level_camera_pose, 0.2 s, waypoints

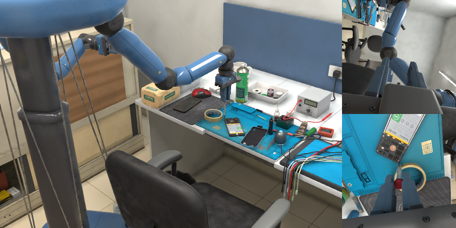R 216 901 1749, 0 100 0, -75 0 -66, 16. L -273 677 1883, 86 1 -52, 0 -100 -1, 35. Base. Camera 1774, -2 49 87, 100 4 0
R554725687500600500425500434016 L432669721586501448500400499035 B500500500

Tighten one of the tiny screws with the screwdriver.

R554726687500600500403500474000
